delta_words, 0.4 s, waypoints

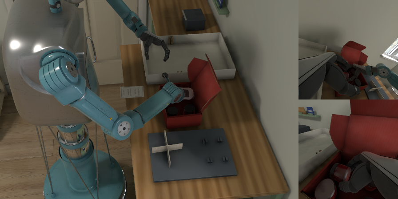R 153 1198 1142, -24 81 53, 96 14 23, 47, tips 14 17 124, 21 80 125, 4 79 125. L 45 1042 1233, 4 38 -93, -99 -13 -10, 66, tips 15 -6 125, 21 -87 125, 4 -87 125. Base. Camera 2049, 1 73 68, 100 -1 0

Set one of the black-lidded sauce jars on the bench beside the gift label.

R left 1 up 4 tipaway 0 close 15t500512498i500491499m500496499 L right 1 up 1 near 1 tipaway 1 tipright 1 close 1t501499500i500501500m500501500 B500500500
